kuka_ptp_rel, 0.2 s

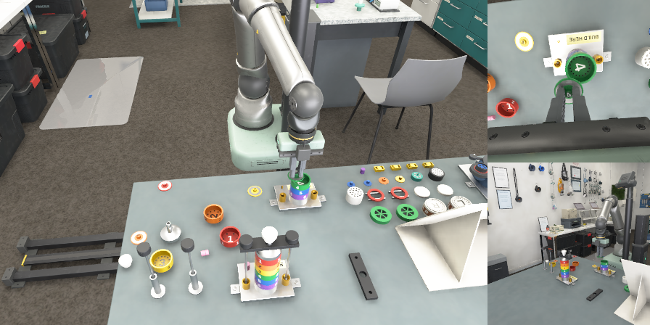R joints -65 20 39 105 -14 60 20, -19 467 147, 0 1 -100, -100 0 0, 11. Torso joints 437. Camera 188 1133 789, -7 -74 -66, -100 10 0

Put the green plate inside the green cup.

PTP_REL {A1 -0.92, A2 -1.43, A3 0.67, A4 2.71, A5 0.62, A6 -1.45, A7 1.80}
GRIP(7.8)
